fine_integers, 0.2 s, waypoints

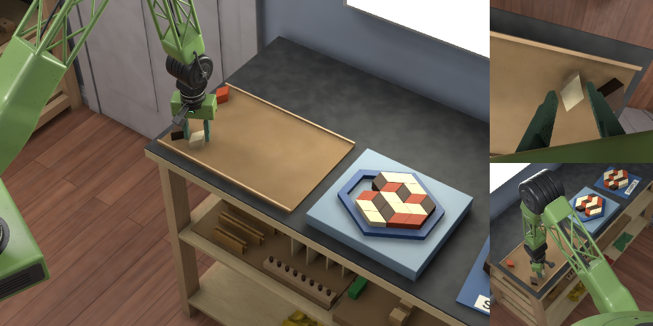R 693 141 33, 0 0 -100, -75 66 0, 45. Base. Camera 39 -1288 1485, 34 62 -70, 85 -52 -4
69272,14071,3321,12902,-28626,60,4523,0,0,0

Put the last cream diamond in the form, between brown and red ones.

69257,14032,3166,12907,-28640,66,4522,9,0,-2
